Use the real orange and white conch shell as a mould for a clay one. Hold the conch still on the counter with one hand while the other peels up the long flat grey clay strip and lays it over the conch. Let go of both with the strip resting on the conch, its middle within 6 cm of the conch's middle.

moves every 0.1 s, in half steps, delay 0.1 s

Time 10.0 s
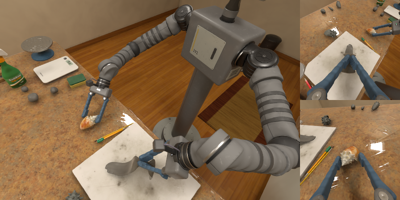C550 R441672356472562427407500536060e484653481 L503631294437576515523500597000e618618299

L455390534502502510500
L450384538502502510500e435456506
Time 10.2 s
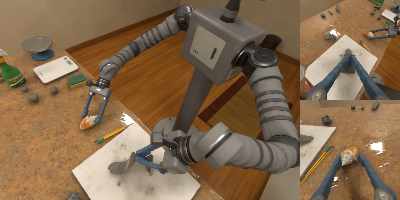C550 R441672356472562427407500536060e484653481 L500624296435575516524500597000e615615299

L447384541502502510500
L443386544504502511500
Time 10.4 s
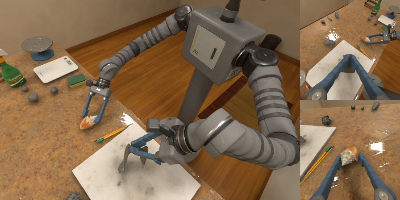C550 R441672356472562427407500536060e484653481 L497617298434573516524500597000e609611299

L435398551503502512500
L425412559503502512500
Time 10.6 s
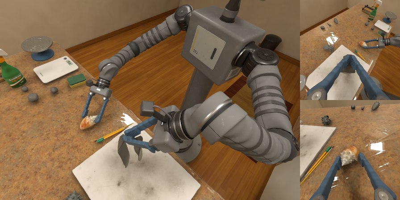C550 R441672356472562427407500536060e484653481 L491604303432571518525500597000e603607300

L410438570503504512500
L401458576503504512500
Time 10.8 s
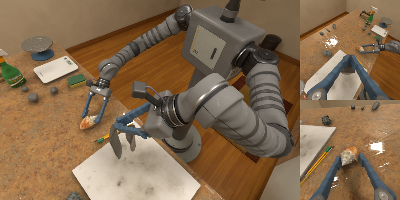C550 R441672356472562427407500536060e484653481 L485596308429568519526499597000e596603302

L397478579503502512500
L396488581504502515500e416512544
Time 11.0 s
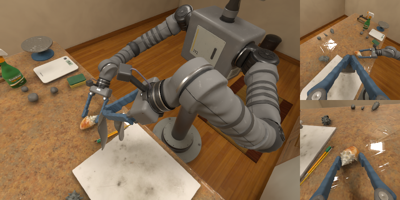C550 R441672356472562427407500536060e484653481 L476592315427566521527499596000e589601305

L396496581504502515500e416518548
L394500580505502513500
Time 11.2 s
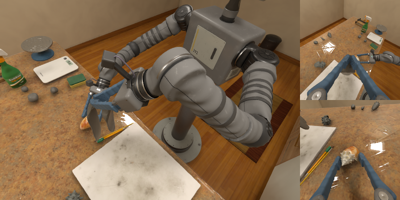C550 R441672356472562427407500536060e484653481 L467590322425563522528499596000e582601309

L394498582503502512500
L395498582503502512500
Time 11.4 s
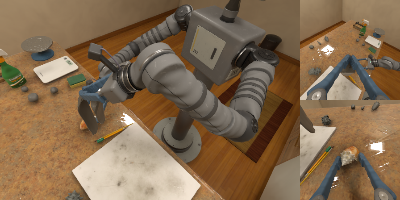C550 R441672356472562427407500536060e484653481 L457590329423559524529499596000e574602314

L395498582502502514500
L396498581502502514500
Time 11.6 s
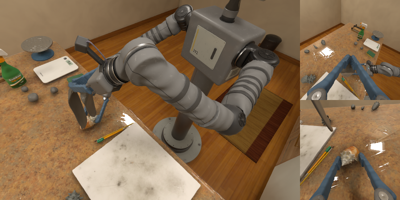C550 R441672356472562427407500536060e484653481 L448590336422557525530499595000e567602319

L395498582503502512500
L395498582503502512500
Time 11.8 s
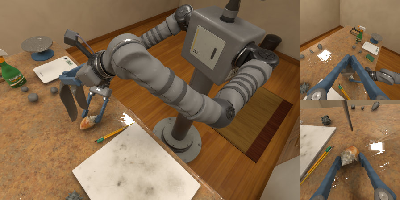C550 R441672356472562427407500536060e484653481 L439590343420553526531500595000e561602325

L396508581503502512500e432498589
L401526576503500512500
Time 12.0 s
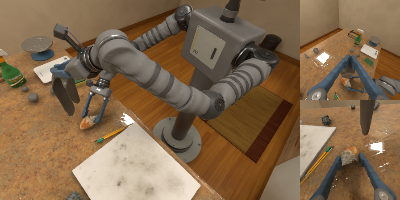C550 R441672356472562427407500536060e484653481 L430590351418551528532499595000e554600332

L414554567503500512500
L434578553503500512500
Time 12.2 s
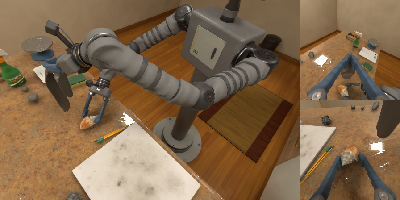C550 R441672356472562427407500536060e484653481 L421592358417548529532500595000e548600341

L479594525
L520598501501500507500
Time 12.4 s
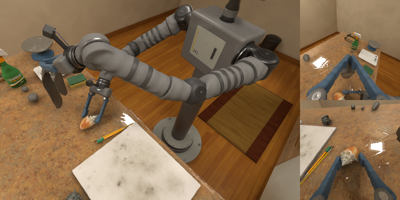C550 R441672356472562427407500536060e484653481 L414598364416545529533500594000e545603346

L556592481
L574584472e566606438
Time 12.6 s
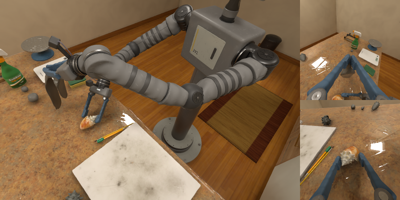C550 R441672356472562426407500536060e484653481 L414606365415543529533500595000e547612345

L584574470e572594439
L589566468e575582443
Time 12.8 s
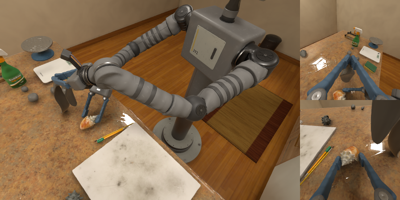C550 R441672356472562426407500536060e484653481 L419612363414542529532501595000e552621339

L592556467e578570445
L592550467e581562448
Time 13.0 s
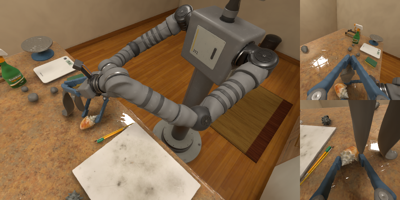C550 R441672356472562426407500536060e484653481 L428620359414542529532501595000e559629333

L592548467e583556454
L588550470e582552460
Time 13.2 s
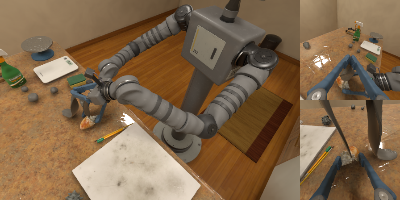C550 R441672356472562426407500536060e484653481 L436625356414542529532501595000e566635329

L574554476
L555560482
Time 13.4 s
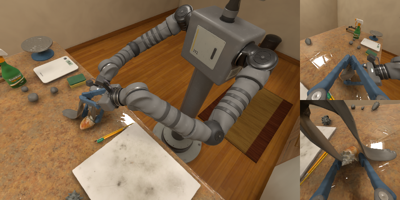C550 R441672356472562426407500536060e484653481 L444629354414542529532501595000e574640325

L532566489
L517568493
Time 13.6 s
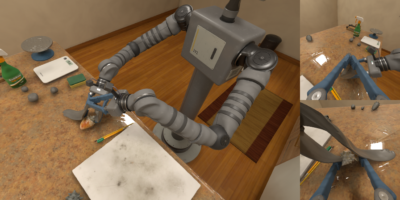C550 R441672356472562426407500536060e484653481 L450634352414542529532501595000e580645323

L506570496
L501570498
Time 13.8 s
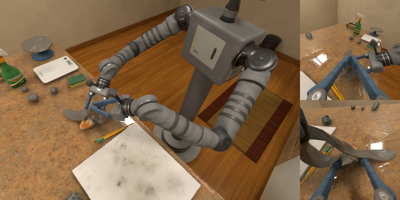C550 R441672356472562427407500536060e484653481 L451640351414542529533500595000e583648323

L500572500
L497570501
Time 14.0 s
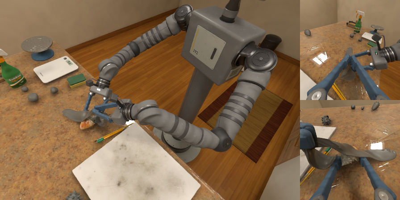C550 R441672356472562427407500536060e484653481 L452646351414542530533500595000e585651324

L497564501
L497550501
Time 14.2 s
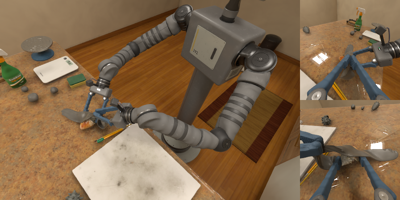C550 R441672356472562427407500536060e484653481 L452652351414542530533500594000e586654326

L499530502
L500516500
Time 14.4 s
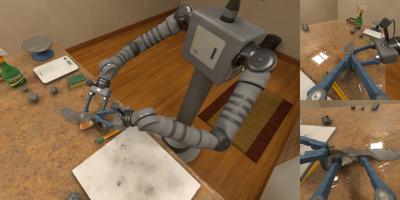C550 R441672356472562427407500536060e484653481 L451657351414542530533500594000e587656327

hold
hold
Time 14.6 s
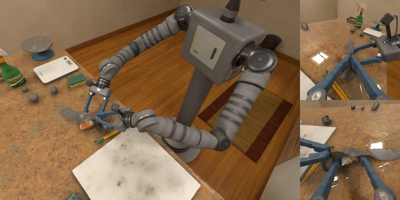C550 R441672356472562427407500536060e484653481 L452659351414542530533500594000e587656327

hold
L499500502501500498535
hold
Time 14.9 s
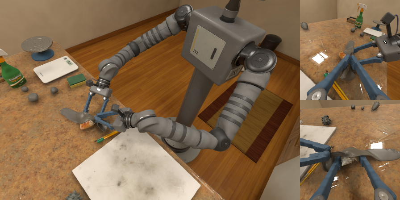C550 R441672356472562427407500536060e484653481 L451659351414542530533500594000e587656327

hold
hold
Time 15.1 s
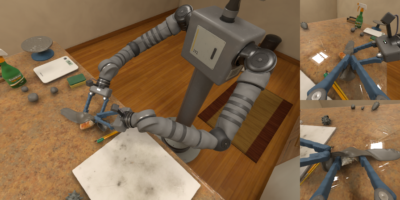C550 R441672356472562427407500536060e484653481 L451659351414542530533500595000e587656327

hold
hold
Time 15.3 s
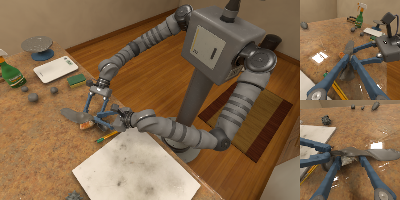C550 R441672356472562427407500536060e484653481 L451659351414542530533500595008e587656327

R500500500500500500523 L501498498
L504486497
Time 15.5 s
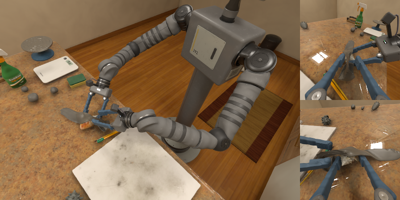C550 R441672356472562427407500536060e484653481 L451659351414542530533500594035e587656327

L506470496
L514452494e503486486
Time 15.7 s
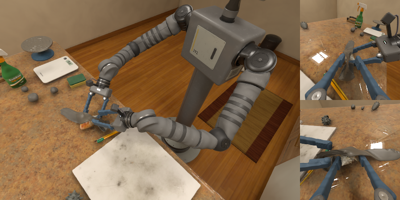C550 R441672356472562427407500536060e484653481 L452659351414542530533500594035e587656327

L524438487e508480479
L539426475
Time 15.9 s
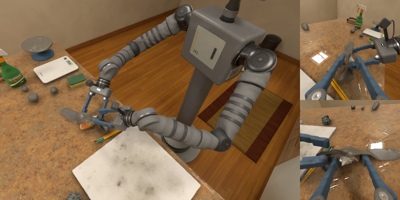C550 R441672356472562427407500536083e484653481 L452655351414542530533500595035e587655326

R501500503 L553418464
R505498512 L564418456
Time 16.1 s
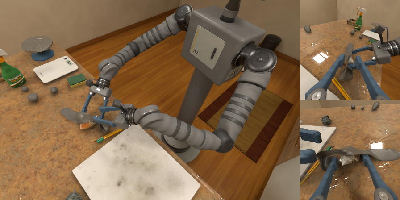C550 R441672356472562426407500536083e484653481 L455649349414542530533500595035e588653323

R509492522 L566422456
R514486536 L555438465
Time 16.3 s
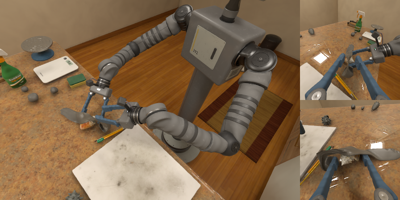C550 R441672356472562426407500536083e484653481 L461641345414542529532500595035e592649319

R516474545 L539458475
R522458555 L520478487
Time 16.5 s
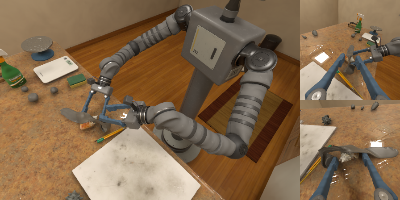C550 R442671359471562427407500536083e484653484 L466635341414542529532500595035e596646315

R525440563
R528428567
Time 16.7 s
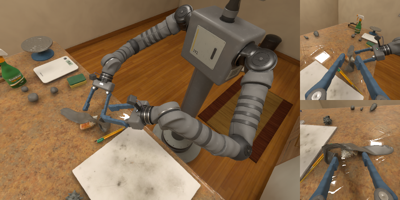C550 R444668364471561427407500537083e483652489 L469633340414542530533500595035e598645314

R524424565 L501500498
R519436552
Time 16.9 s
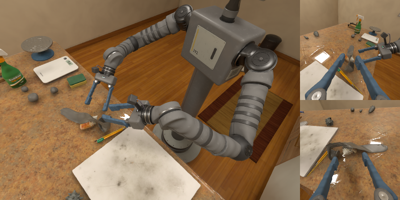C550 R446662370471561427407500537083e482650495 L469632340414542530533500594035e598645314

R514454536
R509476518
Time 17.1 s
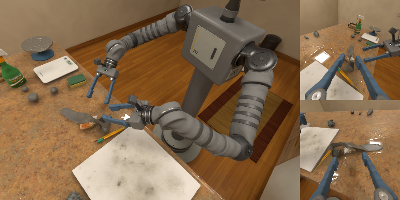C550 R448655375471561426407500537083e480647499 L469632340414542530533500594035e598645314

hold
hold
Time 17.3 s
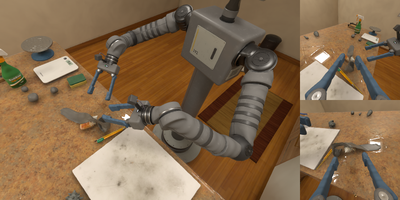C550 R449653377471561426407500536083e480645501 L469632340414542530533500594035e598645314

R500500500
hold
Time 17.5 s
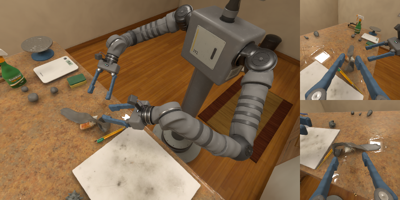C550 R449652378471562427407500536083e480645501 L469632340414542530533500594035e598645314

hold
hold
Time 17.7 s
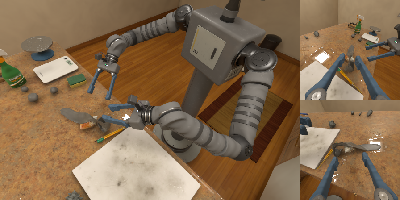C550 R449652378472562427407500536083e480645501 L469632340414542530533500594035e598645314

hold
hold
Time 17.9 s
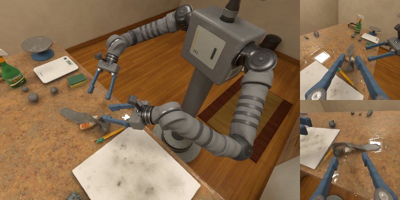C550 R449652378472562427407500536083e480645501 L469632340414542530533500594035e598645314

hold
hold
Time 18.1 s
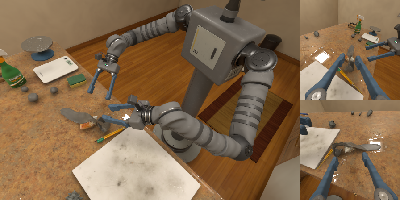C550 R449652378472562427407500536083e480645501 L469632340414542530533500594035e598645314

hold
hold
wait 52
done
